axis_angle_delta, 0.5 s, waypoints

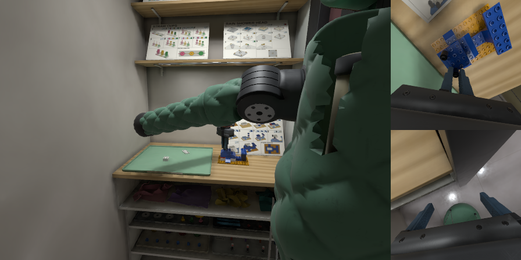R 423 -61 24, 34 0 -94, 0 -100 0, 110. L 658 443 100, 0 0 -100, -59 -80 0, 14. Base. Camera -505 241 472, 92 31 -22, 32 -95 0

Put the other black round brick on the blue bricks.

right position: 0.0 0.0 0.0; rotation: 0.34 0.94 -0.10 0.6
left position: -0.1 -0.1 -0.7; gripper: 0.0
base: 0.0 -0.1 0.0
